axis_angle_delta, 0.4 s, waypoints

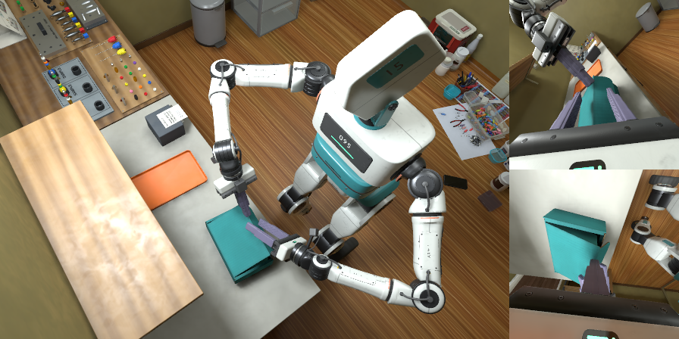R 462 -63 927, 3 50 -87, -100 5 -1, 0. L 460 -10 915, 22 -93 -30, -74 4 -67, 62. Base. Camera 752 282 2120, -31 -34 -89, -80 60 4

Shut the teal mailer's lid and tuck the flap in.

right position: 0.0 0.0 0.0; rotation: 0.98 -0.10 0.19 0.1; gripper: 0.0
left position: 0.4 -0.1 0.0; rotation: 0.01 -0.84 0.54 0.2; gripper: 6.2
base: 0.0 0.0 0.0
